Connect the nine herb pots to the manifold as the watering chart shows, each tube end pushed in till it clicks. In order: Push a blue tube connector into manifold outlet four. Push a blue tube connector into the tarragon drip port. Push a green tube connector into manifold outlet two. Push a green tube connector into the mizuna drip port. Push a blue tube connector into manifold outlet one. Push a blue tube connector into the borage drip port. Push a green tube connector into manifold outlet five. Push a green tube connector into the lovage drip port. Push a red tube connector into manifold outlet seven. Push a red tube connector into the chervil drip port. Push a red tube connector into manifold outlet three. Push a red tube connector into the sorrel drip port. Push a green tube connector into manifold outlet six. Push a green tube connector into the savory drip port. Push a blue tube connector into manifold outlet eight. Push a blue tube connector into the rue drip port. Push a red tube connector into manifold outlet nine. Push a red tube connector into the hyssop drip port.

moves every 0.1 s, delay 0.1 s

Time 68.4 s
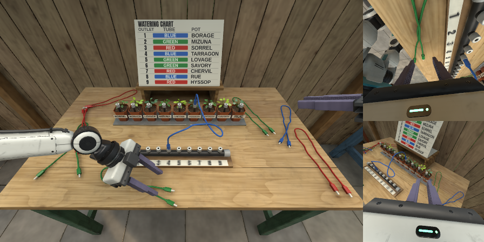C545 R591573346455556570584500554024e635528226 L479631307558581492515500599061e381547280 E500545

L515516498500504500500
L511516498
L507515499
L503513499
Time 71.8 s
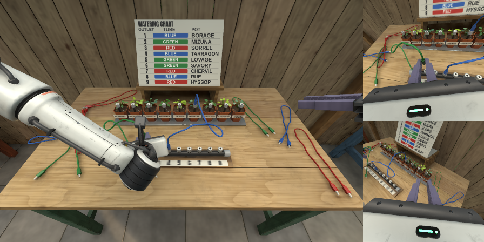C545 R591573346455556570584500554024e635528226 L464609341479559578597500526013e419524303 E500545

L500501500
hold
hold
hold
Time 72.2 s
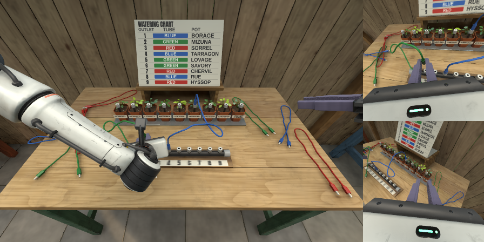C545 R591573346455556570584500554024e635528226 L464609341479559578597500526013e419524303 E500545

hold
hold
hold
hold
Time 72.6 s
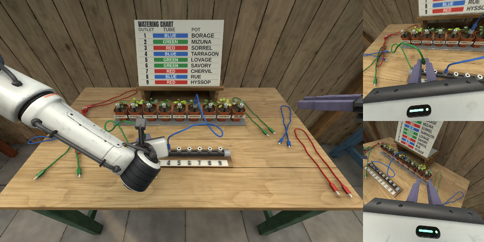C545 R591573346455556570584500554024e635528226 L464609341479559578597500526013e419524303 E500545

hold
hold
hold
hold
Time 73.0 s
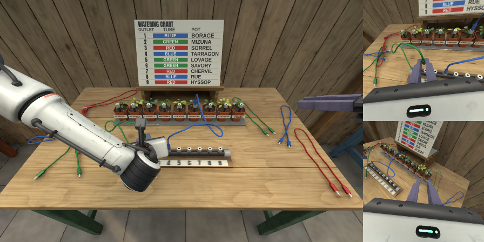C545 R591573346455556570584500554024e635528226 L464609341479559578597500526013e419524303 E500545

hold
hold
hold
hold
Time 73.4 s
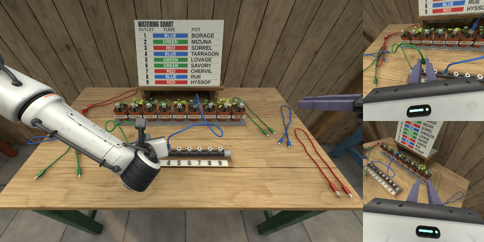C545 R591573346455556570584500554024e635528226 L464609341479559578597500526013e419524303 E500545

hold
hold
hold
L500507500501500500500e498513501
